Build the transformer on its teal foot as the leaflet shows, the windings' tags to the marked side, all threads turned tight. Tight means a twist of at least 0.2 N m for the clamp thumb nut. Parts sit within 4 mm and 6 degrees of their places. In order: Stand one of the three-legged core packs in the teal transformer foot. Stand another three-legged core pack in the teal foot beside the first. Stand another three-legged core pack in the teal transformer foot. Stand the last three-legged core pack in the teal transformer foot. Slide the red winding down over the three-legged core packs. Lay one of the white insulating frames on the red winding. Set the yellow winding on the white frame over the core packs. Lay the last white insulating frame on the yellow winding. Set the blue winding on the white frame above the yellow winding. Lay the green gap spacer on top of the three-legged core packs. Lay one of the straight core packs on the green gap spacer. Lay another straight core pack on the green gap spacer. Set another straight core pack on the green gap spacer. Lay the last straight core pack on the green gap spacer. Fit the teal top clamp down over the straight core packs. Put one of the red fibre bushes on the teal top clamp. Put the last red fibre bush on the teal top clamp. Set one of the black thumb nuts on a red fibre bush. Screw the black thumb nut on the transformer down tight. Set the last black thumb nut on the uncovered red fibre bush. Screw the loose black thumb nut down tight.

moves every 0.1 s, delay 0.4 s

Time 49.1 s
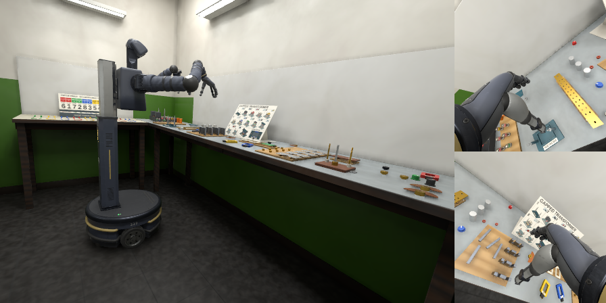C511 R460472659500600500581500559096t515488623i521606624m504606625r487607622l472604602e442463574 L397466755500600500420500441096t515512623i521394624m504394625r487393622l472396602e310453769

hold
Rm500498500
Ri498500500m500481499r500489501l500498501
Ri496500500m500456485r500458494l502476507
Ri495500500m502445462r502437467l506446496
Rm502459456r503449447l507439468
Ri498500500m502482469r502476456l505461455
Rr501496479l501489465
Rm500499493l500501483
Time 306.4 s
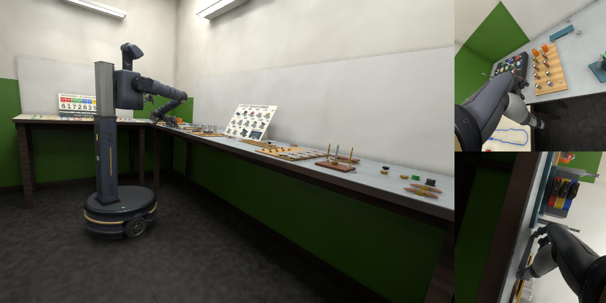C511 R385545748586552497504500600060t515495624i515596626m507545562r490543556l478541551e404477695 L297496805500600500447500415062t515505625i515401626m506456574r490460566l479461560e208464761

Rm499500505r500500504l500500503
Rr500500502l500500502
Rm500500502r500500502l500500502
Rt500501500
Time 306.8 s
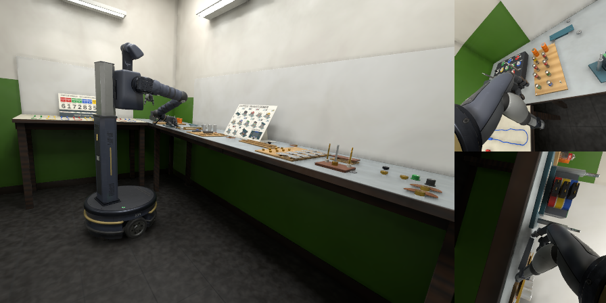C511 R385545748586552497504500600065t515492624i515601625m507543571r490541562l479539557e404477695 L297496805500600500447500415062t515505625i515401626m506456574r490460566l479461560e208464761

Rr500499501
R500499500r500499501
R500493500r500499501
R500487500
R500482500
R500481499500500501500
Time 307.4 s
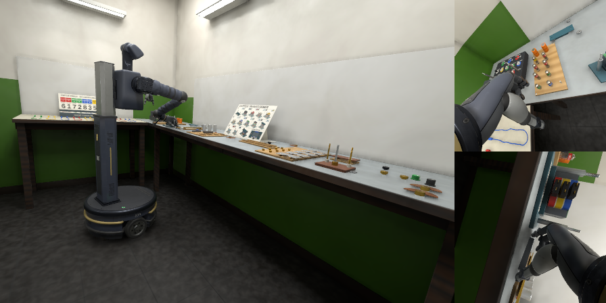C511 R385545748586552497504500600065t515493624i515601625m506543574r490540565l479539559e404477695 L297496805500600500447500415062t515505625i515401626m506456574r490460566l479461560e208464761

R501486499500500505500
R502492500500500509500t499496499i500503499
R503496500501500517500t500496499i500504499
R504497499501500524500e529493472
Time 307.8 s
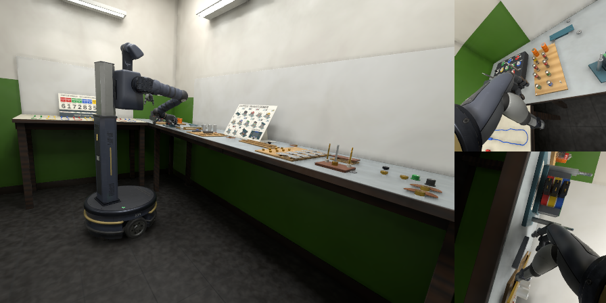C511 R385540749585552497504500600065t515493624i515601625m506543574r490540566l479540559e406473694 L297496805500600500447500415062t515505625i515401626m506456574r490460566l479461560e208464761

R505497499501499529500t500499500
R506496499501499532500
R507497499501500533500
R507498499502500533500
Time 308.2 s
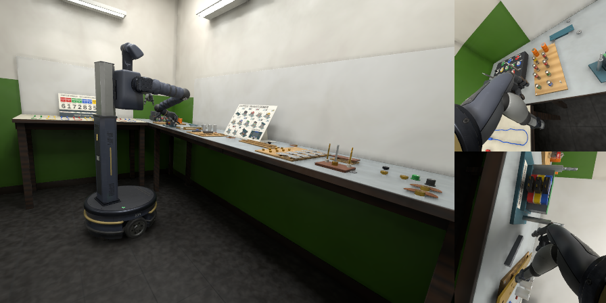C511 R385537749574567497504500600070t515489623i515604624m506543574r490540566l479540559e414471687 L297496805500600500447500415062t515505625i515401626m506456574r490460566l479461560e208464761

R506499499502499530500e521505458
R506499500501499526500
R504499500501500519500
R502500500501500512500
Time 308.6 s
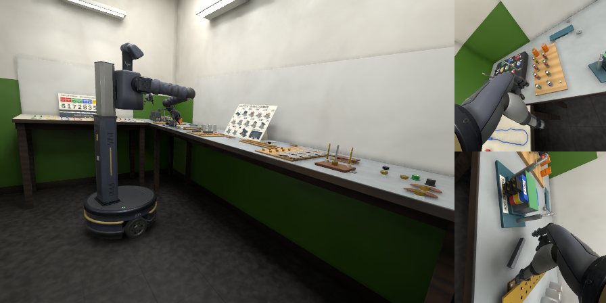C511 R386537748536593499504499600070t515489623i515604624m506543574r490540566l479540559e427472668 L297496805500600500447500415062t515505625i515401626m506456574r490460566l479461560e208464761

R501500500500500506500
hold
hold
hold
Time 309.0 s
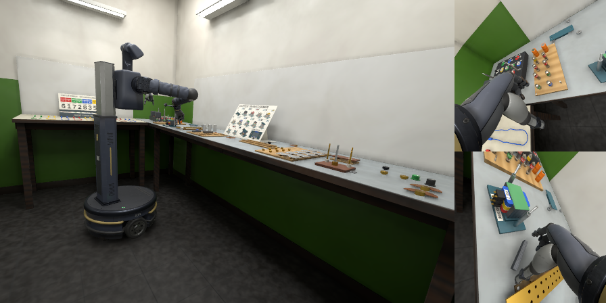C511 R387536748502600502503498600070t515489623i515604624m506543574r490540566l479540559e431474657 L297496805500600500447500415062t515505625i515401626m506456574r490460566l479461560e208464761

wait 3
R500507500
R500514500
R500518500500501500500
R500517500
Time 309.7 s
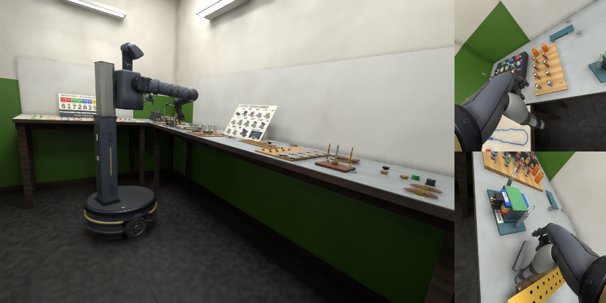C511 R387537748500600501503499600070t515489623i515604624m506543574r490540566l479540559e431474657 L297496805500600500447500415062t515505625i515401626m506456574r490460566l479461560e208464761

R500511500
hold
hold
Rt500505501i500496501
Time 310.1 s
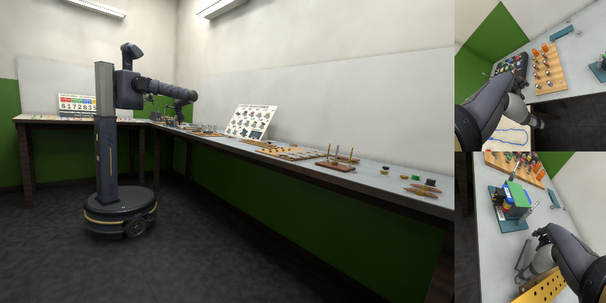C511 R387542748500600501504499600070t515489623i515604624m506543574r490540566l479540559e431478657 L297496805500600500447500415062t515505625i515401626m506456574r490460566l479461560e208464761

Rt500506501i500495501
Rt500507501i500495501
Ri500499499
Ri500506498
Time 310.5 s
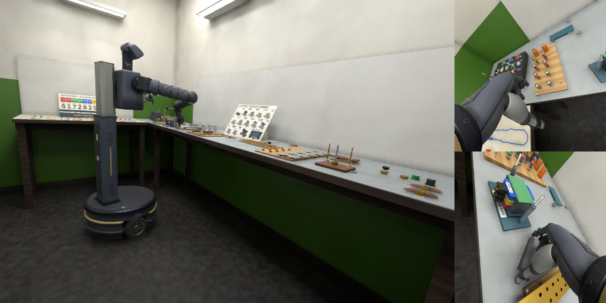C511 R387544748500600501504499600069t515489623i515602625m506543574r490540566l479540559e430479657 L297496805500600500447500415062t515505625i515401626m506456574r490460566l479461560e208464761

Rt500501501i500503499
Rt500506502i500497501m500500498r500501498l500500498
Rt500511502i500490502m500500497r500500497
Rt500512502m500500497l501500497
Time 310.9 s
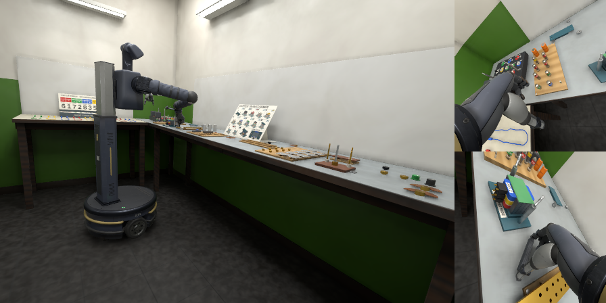C511 R387544748500600501504499600059t515496625i515596627m506543574r490540566l479540559e430479657 L297496805500600500447500415062t515505625i515401626m506456574r490460566l479461560e208464761

Rm500500497r500500497
Rm500500497r500500497l501501498
Ri500491501m500500497r500500497l500500498
Rm500500497r500500497l500500498
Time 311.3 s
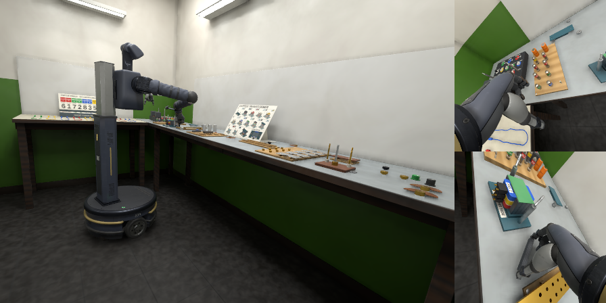C511 R387544748500600501504499600056t515498626i515594627m506543571r490540563l479540557e430479657 L297496805500600500447500415062t515505625i515401626m506456574r490460566l479461560e208464761

R500499500m500500497l500500498
R500495500t500511501i500490501m500500497r500501497l500501498
R500488500
R500477500m500501498l500501498e502485500
R500465500m500501498r499501499e502477501
R499451501500499500500e503470499
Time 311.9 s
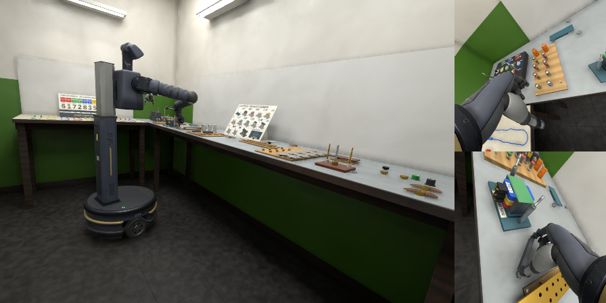C511 R387544748500600501504499600055t515498626i515594627m506543566r490540559l479540553e431478657 L297496805500600500447500415062t515505625i515401626m506456574r490460566l479461560e208464761

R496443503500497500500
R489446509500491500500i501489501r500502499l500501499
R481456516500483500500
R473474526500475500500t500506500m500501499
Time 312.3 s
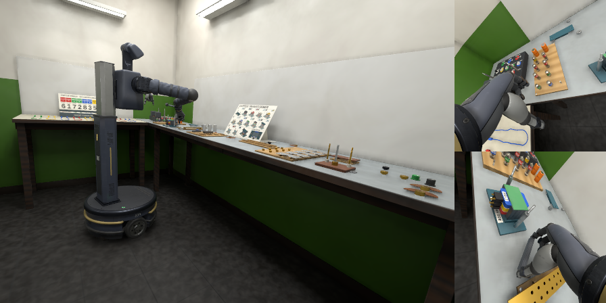C511 R387532748500600501504499600055t515499626i515594627m506544564r490541557l478541551e432469657 L297496805500600500447500415062t515505625i515401626m506456574r490460566l479461560e208464761

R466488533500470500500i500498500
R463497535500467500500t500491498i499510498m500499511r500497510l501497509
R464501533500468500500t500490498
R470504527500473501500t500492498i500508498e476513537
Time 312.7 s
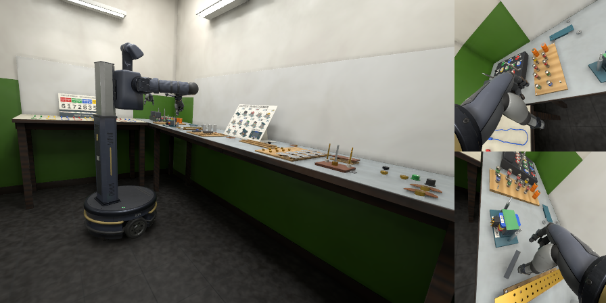C511 R381511753500600502486498599040t515508627i516583628m506544563r490543556l478542551e429461664 L297496805500600500447500415062t515505625i515401626m506456574r490460566l479461560e208464761

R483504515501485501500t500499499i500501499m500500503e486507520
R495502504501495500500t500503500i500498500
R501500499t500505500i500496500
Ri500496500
